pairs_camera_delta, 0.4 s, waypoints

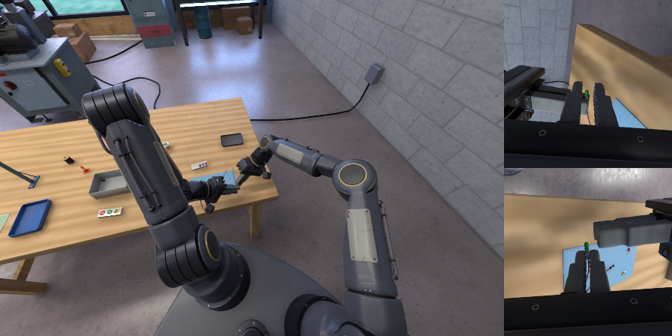R -57 62 786, -57 67 47, -71 -13 -69, 4. L -68 88 759, 78 4 62, -48 69 55, 13. Camera 1534, 0 -60 -80

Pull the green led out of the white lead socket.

R: position x=+0 y=+0 z=+0 grip=-4 | L: position x=+10 y=-4 z=+11 rotation rx=-3.0 ry=-0.2 rz=-3.0
